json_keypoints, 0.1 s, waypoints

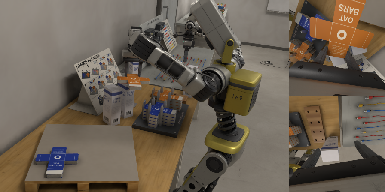R 410 -429 243, 0 0 -100, 40 -92 0, 110. L 444 146 267, 0 1 -100, 78 63 0, 56. Base. Camera -298 1323 771, 45 -80 -40, -85 -52 9
{"right": {"points": [409.7, -429.1, 363.3, 383.6, -369.8, 243.2, 435.8, -488.5, 243.3]}, "left": {"points": [444.5, 144.3, 387.0, 473.3, 169.6, 267.1, 414.6, 122.0, 266.8]}, "base": [0.0, 0.0, 0.000]}

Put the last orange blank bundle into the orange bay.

{"right": {"points": [409.5, -428.2, 363.2, 383.6, -369.3, 243.2, 435.4, -487.1, 243.2]}, "left": {"points": [440.1, 91.5, 377.6, 458.0, 117.1, 257.7, 420.8, 68.1, 257.5]}, "base": [0.0, 0.0, -0.001]}
